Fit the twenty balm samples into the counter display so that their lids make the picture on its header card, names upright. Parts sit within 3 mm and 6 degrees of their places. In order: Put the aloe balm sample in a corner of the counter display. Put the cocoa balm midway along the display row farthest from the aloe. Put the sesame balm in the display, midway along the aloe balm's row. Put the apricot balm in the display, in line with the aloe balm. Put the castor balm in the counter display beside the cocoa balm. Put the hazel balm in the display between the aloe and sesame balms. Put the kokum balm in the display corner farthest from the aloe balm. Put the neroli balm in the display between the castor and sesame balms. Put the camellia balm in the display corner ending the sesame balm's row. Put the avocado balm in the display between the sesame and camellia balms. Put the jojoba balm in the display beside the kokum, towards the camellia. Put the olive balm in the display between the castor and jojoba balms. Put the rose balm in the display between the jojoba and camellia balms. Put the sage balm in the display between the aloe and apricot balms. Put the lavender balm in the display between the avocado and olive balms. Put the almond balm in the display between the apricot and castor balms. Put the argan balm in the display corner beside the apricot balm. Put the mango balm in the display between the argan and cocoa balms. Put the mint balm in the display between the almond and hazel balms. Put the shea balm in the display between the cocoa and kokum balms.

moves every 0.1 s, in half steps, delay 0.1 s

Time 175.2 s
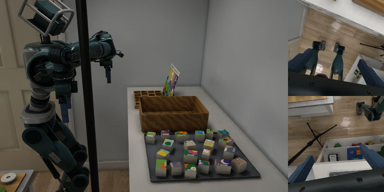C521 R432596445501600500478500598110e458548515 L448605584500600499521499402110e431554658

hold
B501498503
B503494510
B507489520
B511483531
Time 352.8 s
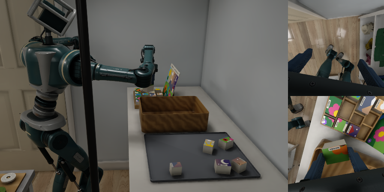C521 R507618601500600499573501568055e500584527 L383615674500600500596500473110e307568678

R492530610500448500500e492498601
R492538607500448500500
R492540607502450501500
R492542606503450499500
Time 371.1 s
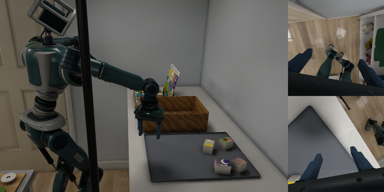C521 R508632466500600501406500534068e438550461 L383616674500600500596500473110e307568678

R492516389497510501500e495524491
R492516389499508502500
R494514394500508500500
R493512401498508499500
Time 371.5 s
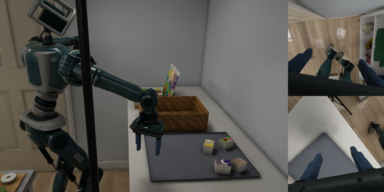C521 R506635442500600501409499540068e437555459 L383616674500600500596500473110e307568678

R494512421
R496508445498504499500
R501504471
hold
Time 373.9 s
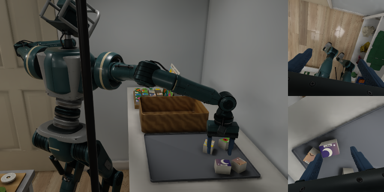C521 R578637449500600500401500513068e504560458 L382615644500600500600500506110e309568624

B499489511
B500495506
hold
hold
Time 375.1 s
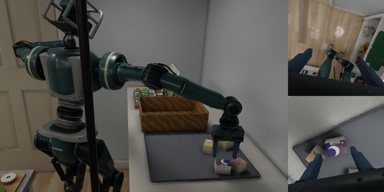C521 R582643450500600500401500511068e511563458 L382615641500600500600500509110e310568618

hold
hold
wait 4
R500518500499502502500
R500534500
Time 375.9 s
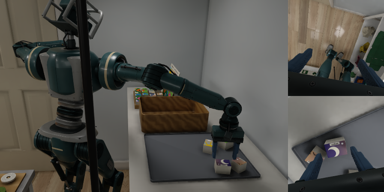C521 R582644450500600500401500511068e511563458 L382615641500600500600500509110e310568618

R500542500502502501500
R498536499500502500495
R500526500
R500516500500500500500
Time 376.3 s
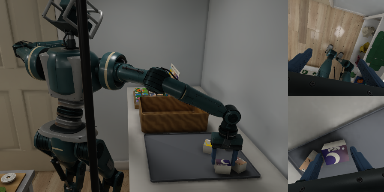C521 R582652450500600500401500513063e514567459 L382615641500600500600500509110e310568618

R500508500
hold
R500500500
R500500500500500500490
hold
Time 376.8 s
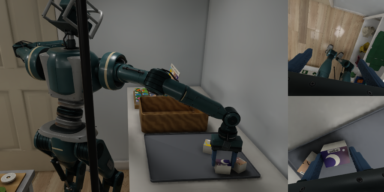C521 R582653450500600500401500512063e514568459 L382615641500600500600500509110e310568618

hold
hold
hold
hold
R500474500
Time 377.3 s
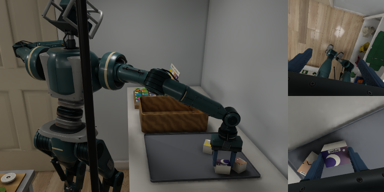C521 R582653450500600500401500512055e514568459 L382615641500600500600500509110e310568618

R499448502500498500500e489476495
R497426510500484500500e481466493
R493424523500466500500e477460493
R489440541500446500500e475466492
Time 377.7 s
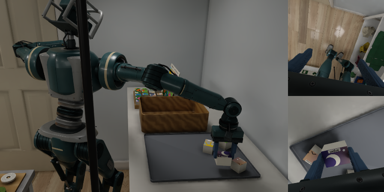C521 R582642451500600500400500505055e512564458 L382615641500600500600500509110e310568618

R482464558500430500500
R481478566500422500500
R481482566500422500500
R481482566502422501500e487490496
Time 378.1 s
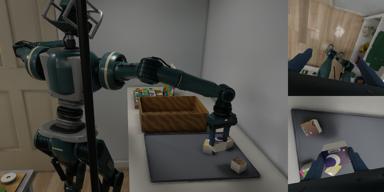C521 R578634465500600499414500449055e506556457 L382615641500600500600500509110e310568618

R480482568501422503500e491498496
R480482568499422502500e493498496
R480482568500422500500e495498497
R479482565502424501500
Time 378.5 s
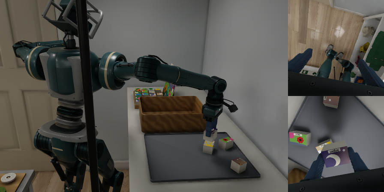C521 R574630477500600499449499414055e504556456 L382615641500600500600500509110e310568618

R481482566502424501500
R480482568500422500500
R480482568499422502500e509504504
R480482568499422502500e512510504
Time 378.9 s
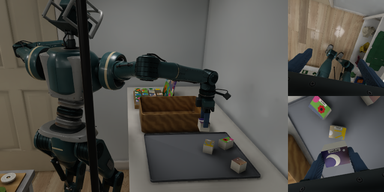C521 R569626492500600500504499400055e504554456 L382616641500600500600500509110e310568618

R481482566502422501500
R481482566502422501500
R480484568500424500500
R480484568500424500500e525510512
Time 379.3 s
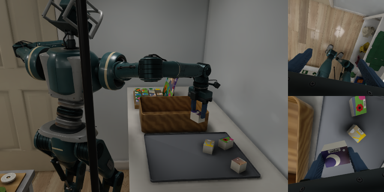C521 R565622506500600500557500418055e507556458 L382615641500600500600500509110e310568618

R480484568499422502500e529514514
R480488568501422503500e531512518
R480492568502422501500e532512520
R480496568500422500500e534512521
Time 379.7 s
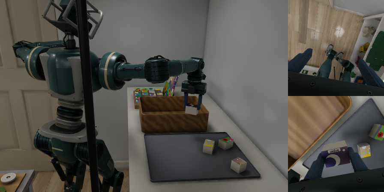C521 R561620520500600500592500462055e513558461 L382616641500600500600500509110e310568618

R479500570500422500500e541518529
R479500570500424500500
R479500570502424501500
R479500570502422501500
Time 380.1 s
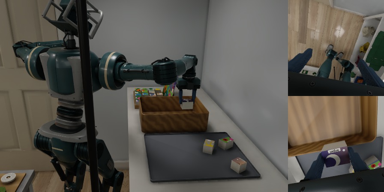C521 R556619535500600500598500518055e521561466 L382615641500600500600500509110e310568618

R479500570500422500500
R480500568500422500500
R480500568500422500500
R479500570500422500500e542530554
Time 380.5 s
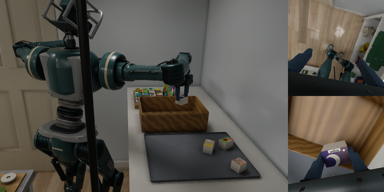C521 R552619549500600500573500568055e530564475 L382615641500600500600500509110e310568618

R479500570500424500500
R479500570500424500500
R479502570500424500500
R478500576500432500500
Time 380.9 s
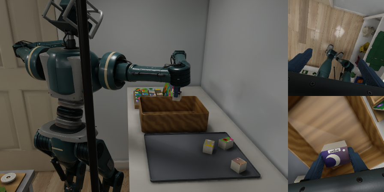C521 R547619564500600500525500597055e538570487 L382615641500600500600500509110e310568618

R474500583500448500500
R471500595500470500500
R469500603
R469500607
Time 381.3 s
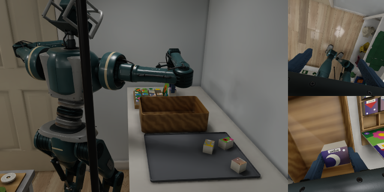C521 R541619585500600500492500600055e546578512 L382615641500600500600500509110e310568618

R467502607
R467516602e496520603
R471536595
R479560574
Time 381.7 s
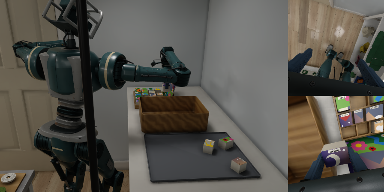C521 R535621604500600499493500600055e546583530 L382615641500600500600500509110e310568618

R485578553
R489572535
R493554523
R496526512
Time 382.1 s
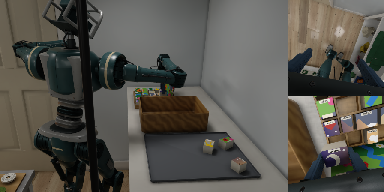C521 R531635615500600500493500600055e544588541 L382615641500600500600500509110e310568618

R498508504
hold
hold
R498512499
R497524501
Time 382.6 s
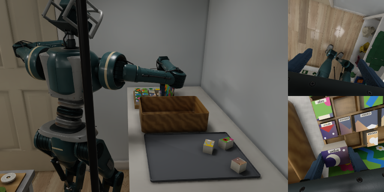C521 R531638616500600500493500600055e543590542 L382615641500600500600500509110e310568618

R497534501
R500534500
R500530500
R500524500
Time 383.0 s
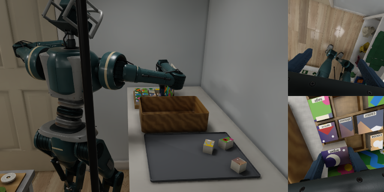C521 R531644616500600500493500600055e543592542 L382615641500600500600500509110e310568618

R500524500
R500524500
R500520500
R500512500
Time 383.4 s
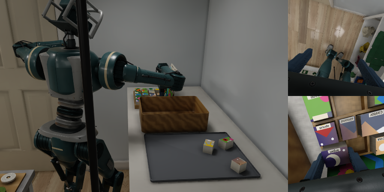C521 R531649616500600500493500600055e542593542 L382615641500600500600500509110e310568618

hold
R500502500
hold
hold
R500500500500500500509
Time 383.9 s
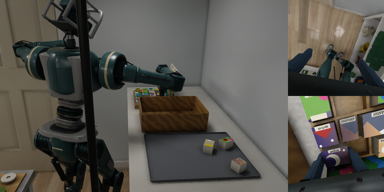C521 R531651616500600500493500600055e542594542 L382615641500600500600500509110e310568618

hold
hold
hold
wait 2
R501474498
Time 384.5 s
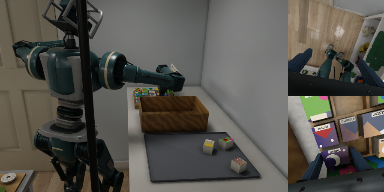C521 R531651616500600500493500600064e542594542 L382615641500600500600500509110e310568618

R500446496
R501418485
R503406470500500500490
R508410448
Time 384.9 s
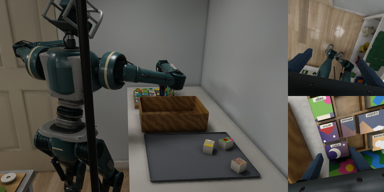C521 R531641615500600500493500600064e543591541 L382616641500600500600500509110e310568618

R510426429
R518456410
R521482399
R525498392
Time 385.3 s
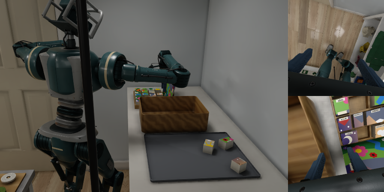C521 R534625598500600500493500600054e547582522 L382616641500600500600500509110e310568618

R527500391
R531500393499502502500
R534500394499508502500
R538500396498528499500e462456396
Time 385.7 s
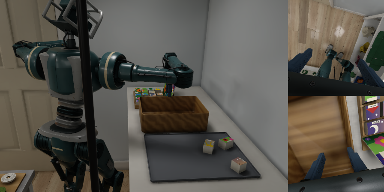C521 R539625578500600501494499600054e545576503 L382615641500600500600500509110e310568618

R541500395498550499500e453458401
R542500396500562500500e447462409
R544500397500564500500e443460421
R545500400499564502500e444464432
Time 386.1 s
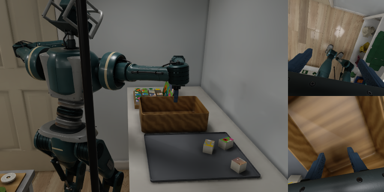C521 R547625556500600500524500597054e535566482 L382615641500600500600500509110e310568618

R548500399499564502500e444470441
R550498400500564500500e447476449
R550500400498564499500e452478458
R551502402498562499500e459484466
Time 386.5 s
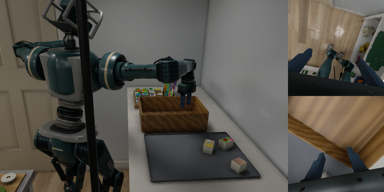C521 R559625532499600501570500571054e521559466 L382615641500600500600500509110e310568618

R551506400498562499500
R552512403500562500500
R552520403500564500500
R551524405498564499500
